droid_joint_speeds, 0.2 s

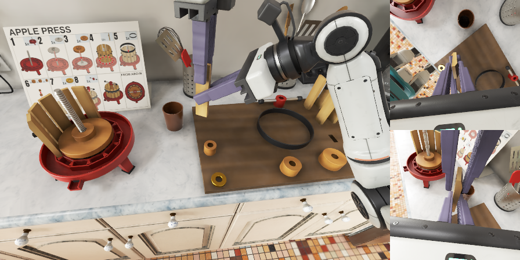R joints 50 21 -25 111 69 -90 -10, 501 -12 203, 30 73 -62, 92 -38 0, 11. L joints 123 0 -105 57 -55 96 122, 500 -12 260, 0 0 -100, 92 -39 0, 19. Torso joints 385. Base. Head 1 46. Camera 150 1 456, 69 1 -72, 1 -100 0

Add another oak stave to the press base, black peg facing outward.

[0.00, 0.00, 0.00, 0.00, 0.01, 0.00, 0.00, 1.00, 0.00, 0.00, 0.00, 0.00, 0.00, 0.00, 0.00, 1.00, 0.000, 0.000, 0.000, 0.00, 0.00, 0.00]
